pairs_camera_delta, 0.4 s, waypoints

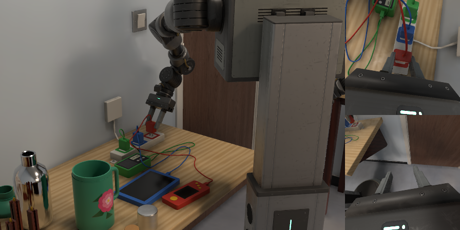R 574 -42 2063, -78 45 44, 30 -35 89, 56. L -82 39 1921, -36 92 -15, -80 -22 56, 37. Base. Camera 811, 0 -93 -36

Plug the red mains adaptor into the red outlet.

R: position x=+0 y=+0 z=+0 | L: position x=+0 y=+8 z=+3 rotation rx=+0.0 ry=-0.1 rz=-0.2 grip=-37 | base forward=+0 left=+0 turn_left=+0.0
